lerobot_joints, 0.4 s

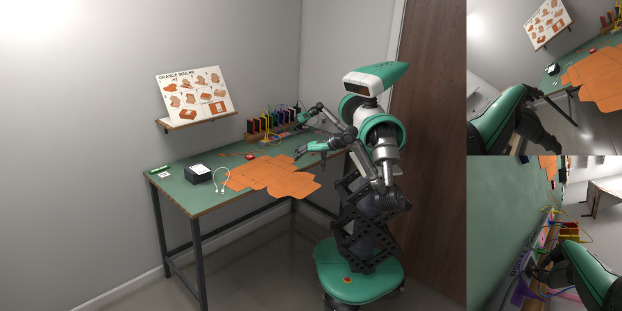R joints -8 32 68 89 70 -78 -107, 303 -704 916, 43 -52 -74, 79 62 3, 0, tips 14 39 124, 16 58 125, 7 45 62, -10 43 56, -22 42 51. L joints 7 48 45 132 85 -96 -6, 370 341 1129, 24 -13 -96, -84 46 -27, 96, tips 15 12 123, 21 -106 124, 4 -106 125, -13 -107 122, -28 -104 102. Torso joints 273. Base. Camera 599 1632 1763, 7 -91 -42, -100 -6 -4
{"right_j1.pos": -8.2, "right_j2.pos": 32.4, "right_j3.pos": 68.2, "right_j4.pos": 89.3, "right_j5.pos": 70.4, "right_j6.pos": -78.1, "right_j7.pos": -106.7, "right_grip.pos": 0, "right_thumb_x.pos": 13.7, "right_thumb_y.pos": 38.9, "right_thumb_z.pos": 124.4, "right_index_x.pos": 16.2, "right_index_y.pos": 57.8, "right_index_z.pos": 125.4, "right_middle_x.pos": 6.9, "right_middle_y.pos": 44.8, "right_middle_z.pos": 62.3, "right_ring_x.pos": -9.9, "right_ring_y.pos": 43.2, "right_ring_z.pos": 55.9, "right_little_x.pos": -21.9, "right_little_y.pos": 42.1, "right_little_z.pos": 51.0, "left_j1.pos": 7.3, "left_j2.pos": 47.7, "left_j3.pos": 44.6, "left_j4.pos": 132.2, "left_j5.pos": 85.0, "left_j6.pos": -96.4, "left_j7.pos": -6.3, "left_grip.pos": 100, "left_thumb_x.pos": 15.1, "left_thumb_y.pos": 12.0, "left_thumb_z.pos": 123.1, "left_index_x.pos": 21.1, "left_index_y.pos": -105.7, "left_index_z.pos": 124.2, "left_middle_x.pos": 4.0, "left_middle_y.pos": -106.2, "left_middle_z.pos": 125.3, "left_ring_x.pos": -12.5, "left_ring_y.pos": -106.9, "left_ring_z.pos": 121.5, "left_little_x.pos": -28.1, "left_little_y.pos": -104.4, "left_little_z.pos": 102.2, "t1.pos": 272.8, "forward.pos": 0.0, "left.pos": 0.0, "turn_left.pos": 0.0}

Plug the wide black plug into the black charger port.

{"right_j1.pos": -8.2, "right_j2.pos": 33.1, "right_j3.pos": 68.5, "right_j4.pos": 87.2, "right_j5.pos": 73.0, "right_j6.pos": -79.6, "right_j7.pos": -111.1, "right_grip.pos": 0, "right_thumb_x.pos": 16.2, "right_thumb_y.pos": 50.1, "right_thumb_z.pos": 121.1, "right_index_x.pos": 17.7, "right_index_y.pos": 46.6, "right_index_z.pos": 122.1, "right_middle_x.pos": 6.8, "right_middle_y.pos": 44.8, "right_middle_z.pos": 62.3, "right_ring_x.pos": -10.0, "right_ring_y.pos": 43.4, "right_ring_z.pos": 55.6, "right_little_x.pos": -21.3, "right_little_y.pos": 41.3, "right_little_z.pos": 51.7, "left_j1.pos": 7.3, "left_j2.pos": 47.7, "left_j3.pos": 44.6, "left_j4.pos": 132.2, "left_j5.pos": 85.0, "left_j6.pos": -96.4, "left_j7.pos": -6.4, "left_grip.pos": 100, "left_thumb_x.pos": 15.0, "left_thumb_y.pos": 12.0, "left_thumb_z.pos": 123.1, "left_index_x.pos": 21.1, "left_index_y.pos": -105.7, "left_index_z.pos": 124.2, "left_middle_x.pos": 4.0, "left_middle_y.pos": -106.2, "left_middle_z.pos": 125.3, "left_ring_x.pos": -12.6, "left_ring_y.pos": -106.9, "left_ring_z.pos": 121.5, "left_little_x.pos": -28.2, "left_little_y.pos": -104.4, "left_little_z.pos": 102.2, "t1.pos": 272.8, "forward.pos": 0.0, "left.pos": -0.1, "turn_left.pos": 0.0}
